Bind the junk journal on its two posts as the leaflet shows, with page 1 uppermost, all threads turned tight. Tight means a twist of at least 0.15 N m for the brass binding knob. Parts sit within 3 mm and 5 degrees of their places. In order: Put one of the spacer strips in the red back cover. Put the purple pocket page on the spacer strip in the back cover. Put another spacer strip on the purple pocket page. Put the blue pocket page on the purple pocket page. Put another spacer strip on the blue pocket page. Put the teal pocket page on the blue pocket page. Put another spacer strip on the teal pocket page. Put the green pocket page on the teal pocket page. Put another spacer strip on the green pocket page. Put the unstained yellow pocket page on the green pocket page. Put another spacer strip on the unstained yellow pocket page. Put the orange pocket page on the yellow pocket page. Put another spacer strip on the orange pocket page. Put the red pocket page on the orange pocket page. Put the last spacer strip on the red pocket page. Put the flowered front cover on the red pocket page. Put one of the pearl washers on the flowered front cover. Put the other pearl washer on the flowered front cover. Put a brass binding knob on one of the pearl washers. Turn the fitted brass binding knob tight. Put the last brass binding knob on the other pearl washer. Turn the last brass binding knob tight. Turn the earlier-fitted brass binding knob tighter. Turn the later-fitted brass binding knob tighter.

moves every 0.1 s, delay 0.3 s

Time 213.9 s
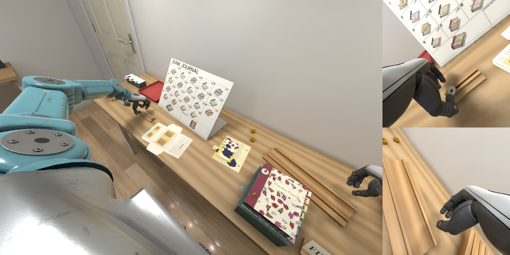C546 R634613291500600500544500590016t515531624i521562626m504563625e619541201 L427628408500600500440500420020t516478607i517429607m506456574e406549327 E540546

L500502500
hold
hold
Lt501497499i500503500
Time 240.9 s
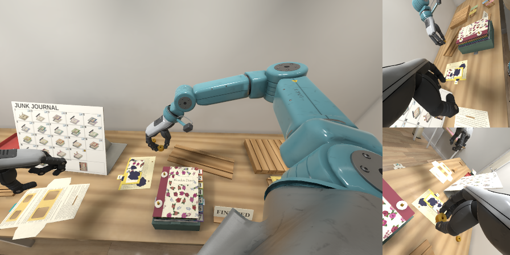C540 R469596336500600500402500482018t515527625i524561625m506559625e563535341 L400586298500600500427500432020t517478606i517429608m506457574e386550214 E457540

R507508470499475499500e489502503
R505515480499483500500e491506502
R502519490499492500500
R501514497
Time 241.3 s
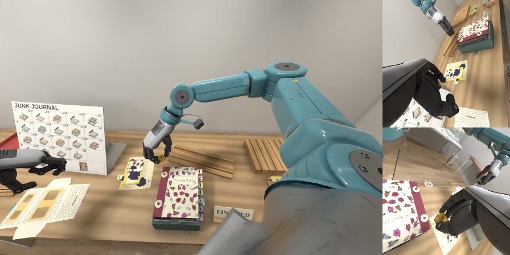C540 R473593320500600501420500440018t515527625i524561625m506559625e562535342 L400586298500600500427500431020t517478606i517429608m506457574e386550214 E457540

R500508500
hold
hold
Rt500512497m500494497
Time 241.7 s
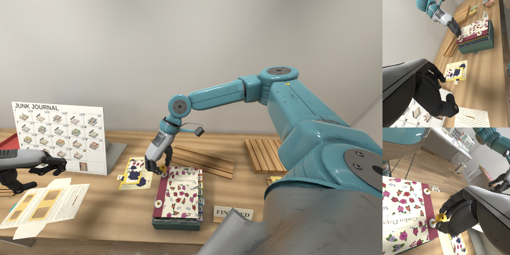C540 R474599316500600500427500432018t515527625i524561625m506559625e559538342 L399587298500600500427500432020t517478606i517429608m506457574e386550214 E457540

R501502500
R501506501
R500509501t500510498i499496499m500495498
R500509500501500500500t500509498m500496498
R500507500
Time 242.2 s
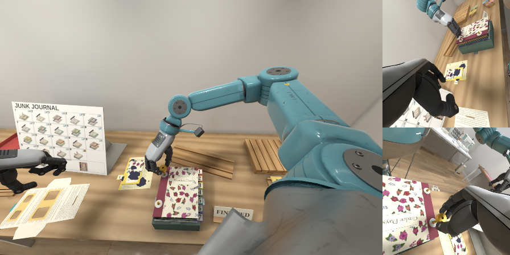C540 R474600317500600500427500432017t514527625i524561625m506559625e559538342 L400587298500600500427500432020t517478606i517429608m506457574e386550214 E457540

hold
R500501500t501509498m500495498
hold
hold
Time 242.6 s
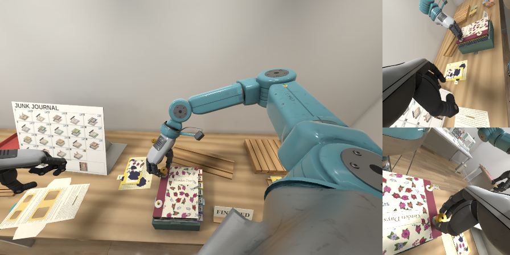C540 R474603317500600501427500432018t514527625i524561625m506559625e559540342 L400587298500600500427500432020t517478606i517429608m506457574e386550214 E457540

R500501500
R500502500
R500503500
R500503500
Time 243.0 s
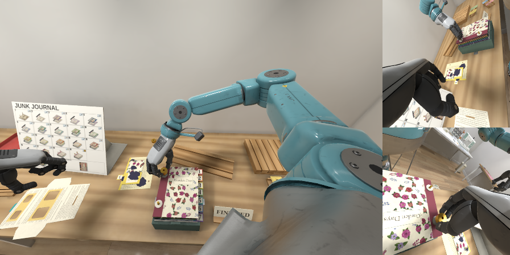C540 R474604317500600501427500432018t514527625i524561625m506559625e559540342 L400587298500600500427500432020t517478606i517429608m506457574e386550214 E457540

hold
R501501500
R500501501
hold
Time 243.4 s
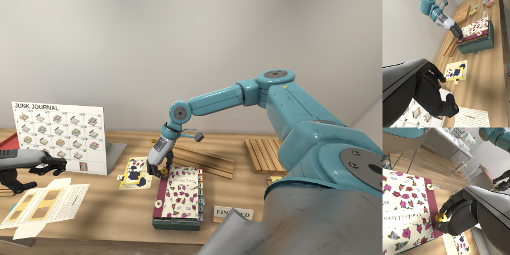C540 R474605317500600501427500432018t514527625i524561625m506559625e559540342 L400587298500600500427500432020t517478606i517429608m506457574e386550214 E457540

R499501500
R500502499
hold
hold
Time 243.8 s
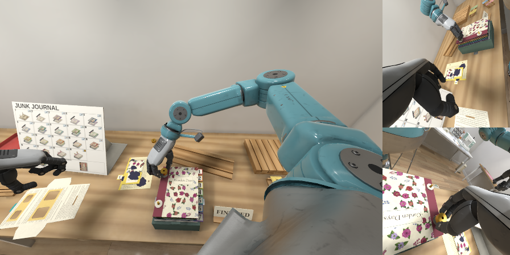C540 R474605317500600501427500432018t514527625i524561625m506559625e558540342 L400587298500600500427500432020t517478606i517429608m506457574e386550214 E457540

hold
R500500501t501512497i499495498m500493497
R500501501
hold
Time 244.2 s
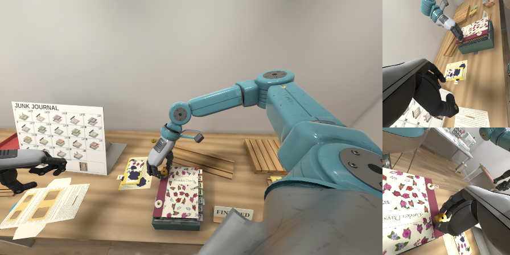C540 R474606317500600501427500432018t514527625i524561625m506559625e558541342 L400587298500600500427500432020t517478606i517429608m506457574e386550214 E457540

R500501500i499494499
R500502500500504500500
R500502500500511500500
R501501501500521500500
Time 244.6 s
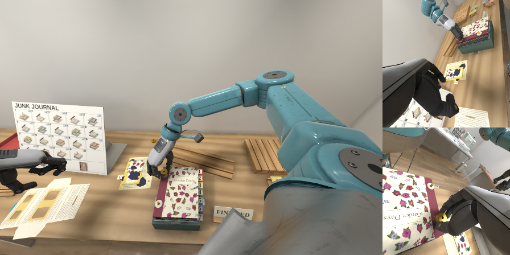C540 R474606317500600501427500432018t514528625i523561625m507559625e558541342 L400587298500600500427500432020t517478606i517429608m506457574e386550214 E457540

R501500501500532500500
R501501500500539500500t501513496i499493497m499492496
R501501500500540500500t502515496m499491496
R501502500500542500500t502516496i499492497m499490496
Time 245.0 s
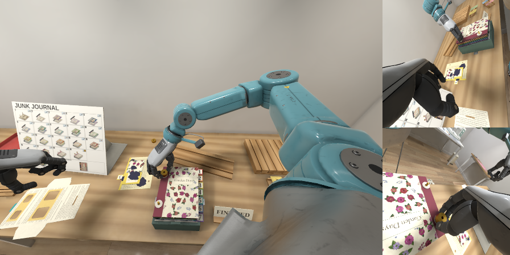C540 R474607317500600501413501450018t514528624i524561626m507560625e561540342 L400587298500600500427500432020t517478606i517429608m506457574e386550214 E457540

R500501500500546500500
R500500500500538501500
R500500500500520501500
hold
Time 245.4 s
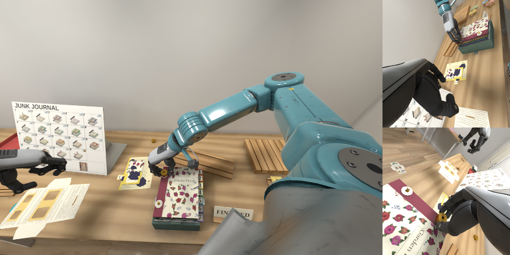C540 R474607317501600500400501508017t514528624i524560625m506559625e565542341 L399587298500600500427500432020t517478606i517429608m506457574e386550214 E457540

hold
hold
Rt503515496i499494498m500492496
R500501499500496500500t502507498i499497499m500496498
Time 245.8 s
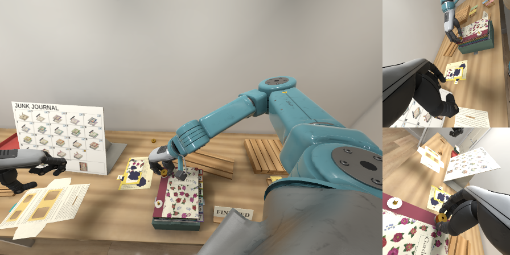C540 R474607317500600500406500534017t513527624i524560625m506559625e562545341 L400587298500600500427500432020t517478606i517429608m506457574e386550214 E457540

R500501499500489500500t499500500i499500500m500499500
R501501499500479500500t500499500i500501500m500501500
R501501499499469499500t500499500i500501500m500502500
R501501499499463499500t500498500i500502500m500502500e503484500
R500500500500462500500t500497500i500502500m500503500
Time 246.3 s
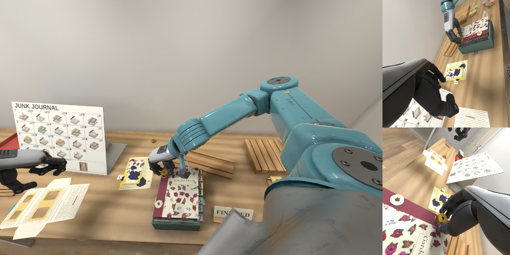C540 R474607317500600500403500523019t514526625i524561625m506559625e563544341 L400587298500600500427500432020t517478606i517429608m506457574e386550214 E457540

R500499501500463501500t500498500i500503500m500503500
R500500501500462501500i500503500m500503500
R500500500500461500500t500501500m500504500
R500500499500456500500t501501500
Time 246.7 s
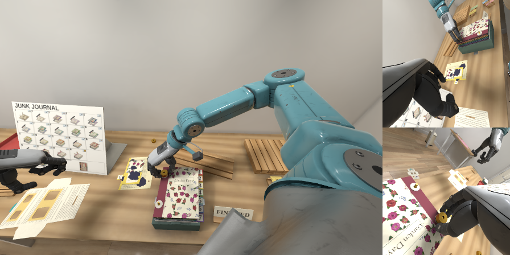C540 R474607317501600500404501471024t513524625i524564625m506563625e564539341 L399587298500600500427500432020t517478606i517429608m506457574e386550214 E457540

R500500499500449500500
R499500499500445500500t501501500e455506504
R499499499500444500500i500501500
R500499500500445500500e450501499
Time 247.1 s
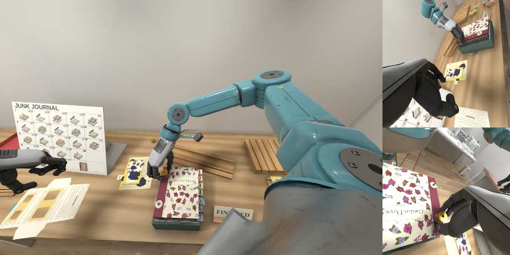C540 R474607317500600500439500421027t514524624i524566625m506567625e557541343 L399587298500600500427500431020t517478606i517429608m506457574e386550214 E457540

R500500500500445500500t501501500
R500501500501444500500e452496492
R500500500501444500500e457491490
R500500500501445500500
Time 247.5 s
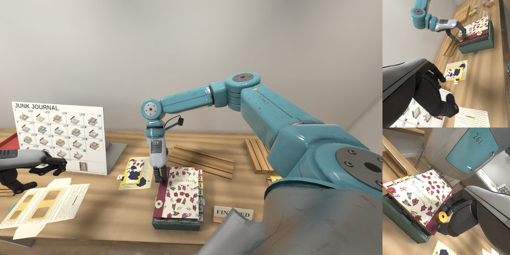C540 R474607317500600499516500401027t514525624i524567625m506567625e537542343 L400587298500600500427500432020t517478606i517429608m506457574e386550214 E457540

R500500501501446500500e468494489
R500500501501461500500
R500500500501483500500
hold
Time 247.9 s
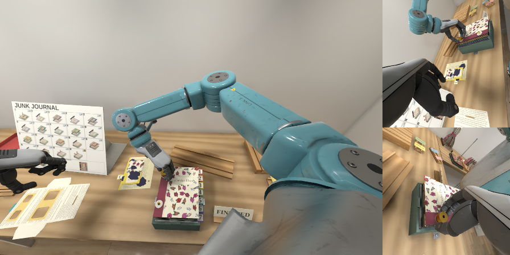C540 R474607317500600499583500444027t515526624i524567625m506567625e519541340 L400586298500600500427500431020t517478606i517429608m506457574e386550214 E457540

hold
R500500499500502500500t500502500i500499500m501499500
R501500498500508500500t500501500m501500500
R501500499500526500500t500505499i500497499m500498499
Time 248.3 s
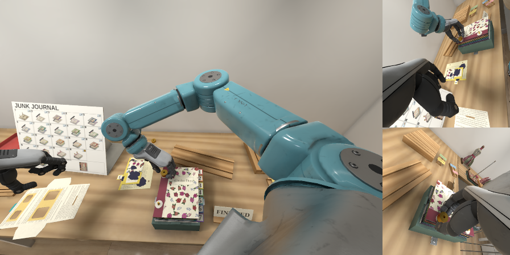C540 R474607317500600500594500467027t515526624i524567625m506567625e514540338 L400587298500600500427500432020t517478606i517429608m506457574e386550214 E457540

R500500500500545500500t500502500i500498500m500498500e524504509
R500500501499554500500t500502500i500499500m500499500
R501500501499555500500t501506499i499498500m500498500e538501510
R501500500500555500500t501512497i499494499m500495499
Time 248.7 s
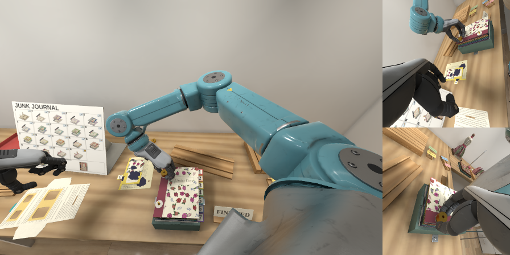C540 R474607317500600500582500443022t515528624i524565625m506566625e516540339 L400587298500600500427500432020t517478606i517429608m506457574e386550214 E457540

R500500500500555500500t502512496i499494498m500495498
R500500500500555500500t502513496i499494498m500495498e550498504
R500500500500555501500
R500500499500554501500i499494499e546491498
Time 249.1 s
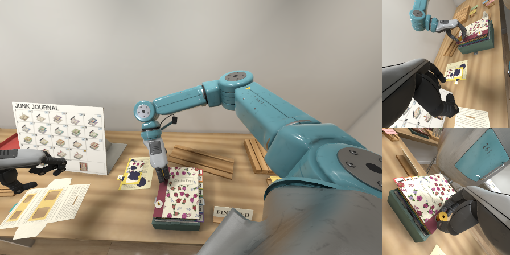C540 R474607317500600501515501401018t514530624i524564625m506563625e532542343 L399587298500600500427500432020t517478606i517429608m506457574e386550214 E457540

R500500500500552500500
R500500500499547500500t503512497
R500500499499540501500
R500500499499537501500
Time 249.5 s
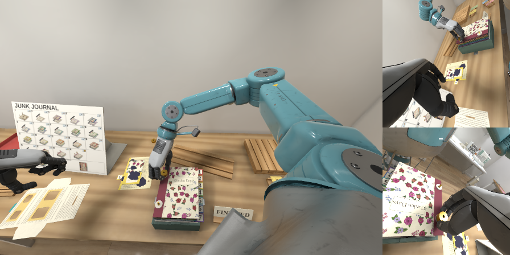C540 R474607317500600501439501421018t514531624i524564625m507563624e552539343 L400586298500600500427500432020t517478606i517429608m506457574e386550214 E457540

R499500499500536500500e512505497
R499500499500537500500e510515498
R500500500500540500500
R499500501500535500500
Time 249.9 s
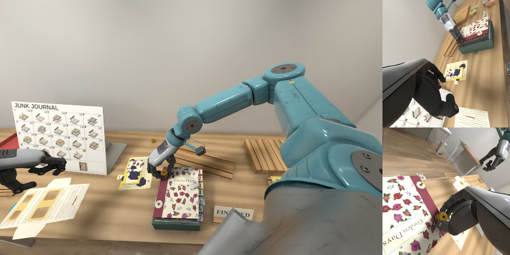C540 R475607317500600500405500469018t514531624i524563625m507563624e563536341 L400586298500600500427500431020t517478606i517429608m506457574e386550214 E457540

R499500501500519500500
R499500501500506500500
Rt503508498i500496498m499497499
hold
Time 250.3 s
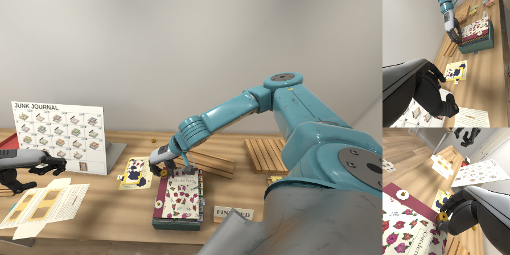C540 R475607316500600500402500518018t514531624i524564625m507563625e564542341 L400586298500600500427500432020t517478606i517429608m506457574e386550214 E457540

R499500500500497500500t502505499i500498500m500498500
R499499500500491500500t500501500i499500501m501500500
R500500500500482500500t500499500i499501501m501501500
R500501500500472500500i499501500m500502500
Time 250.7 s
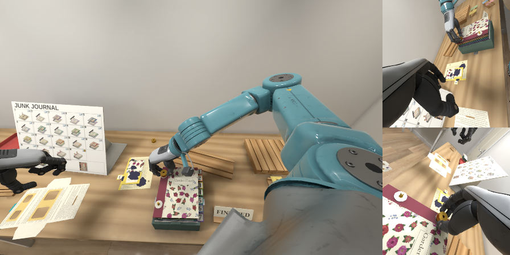C540 R474607316500600500402500520018t514530624i524564625m506563624e564542341 L400586298500600500427500432020t517478606i517429608m506457574e386550214 E457540

R501501500500466500500t500499500i500502500m500503500
R500500500500464500500t500499500
R500500501500463500500
R500500501500461500500t500498500i500501500
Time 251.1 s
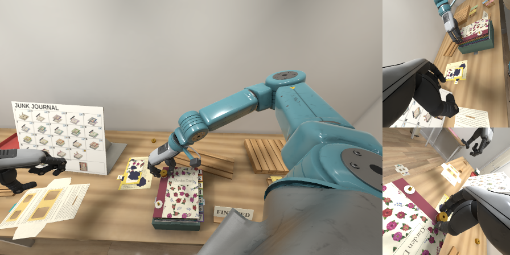C540 R475607316500600500401500488022t514529624i523566626m507565625e565540341 L400586298500600500427500432020t517478606i517429608m506457574e386550214 E457540

R500500499500458500500i500501499
R500500499500453500500
R500500499500448500500
R499499499500445500500e453505503
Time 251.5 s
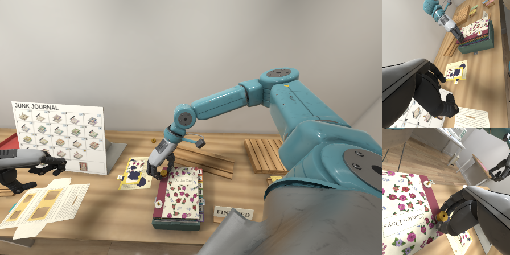C540 R475607317500600500422500437025t514527624i524568626m507567625e561539342 L400586298500600500427500431020t517478606i517429608m506457574e386550214 E457540

R499500499500445500500
R500500500500445500500t501500500e450500496
R501500500500444500500m500501500
R500500500501444500500t501499500e455497491
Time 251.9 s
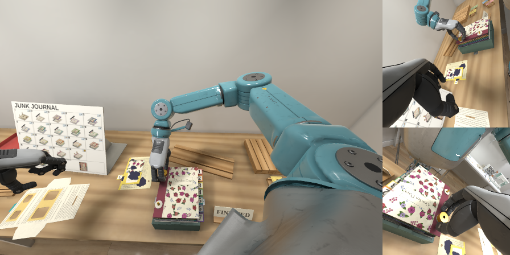C540 R474607317500600500487500401026t514527624i524568625m507567625e545543344 L400586298500600500427500431020t517478606i517429608m506457574e386550214 E457540

R500501500501445500500
R500500501501445500500e465495489
R500500501501445500500e470490489
R500500500501454500500e478484491
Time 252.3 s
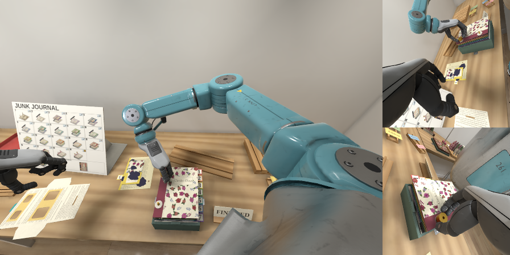C540 R474607316500600499564499423026t515526624i524568625m507568625e525543341 L400587298500600500427500432020t517478606i517429608m506457574e386550214 E457540

R500500500501468500500
R500500500500482500500
R500500500500493500500
hold
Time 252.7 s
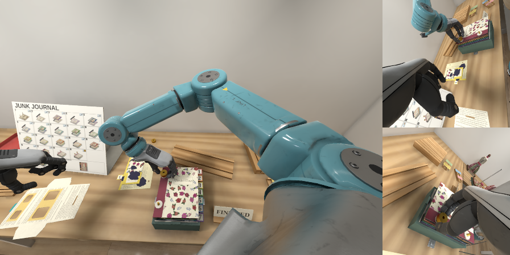C540 R474607317500600500599500485027t515526624i524568625m507568625e513539337 L400587298500600500427500432020t517478606i517429608m506457574e386550214 E457540

hold
R501501500500503500500t500501500
R501501499500508500500t500505500i500496500m500496500e502498501
R501500499500526500500
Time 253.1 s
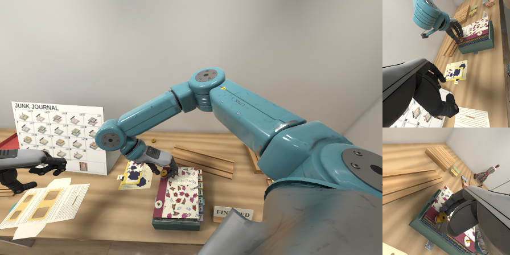C540 R474607317500600500600500496027t515526624i524568625m507568625e511538336 L400587298500600500427500432020t517478606i517429608m506457574e386550214 E457540

R500500500500545500500t500499500i500496500m500496500
R501500501500554500500t500503499i500501500m500501500e525505510
R501500501500555500500t501507498i500500499m500499499
R500500500500555500500t502513497i499497499m499497499e537502511
